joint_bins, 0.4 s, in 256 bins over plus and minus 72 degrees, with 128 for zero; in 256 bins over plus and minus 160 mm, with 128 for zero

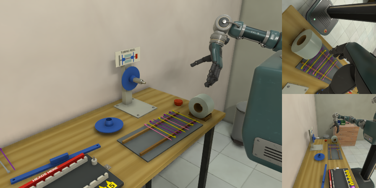R joints 48 88 -33 111 -60 93 25, 413 -322 203, 59 38 -71, -81 26 -53, 96, tips 15 -12 123, 21 106 124, 4 106 125, -13 107 121, -28 104 102. Torso joints 626. Base. Camera 15 542 511, 60 -70 -40, -76 -65 0

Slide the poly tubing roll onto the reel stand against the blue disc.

128 127 128 129 128 128 129 255 128 128 128 128 128 128 128 128 128 128 128 128 128 128 128 128 119 78 143
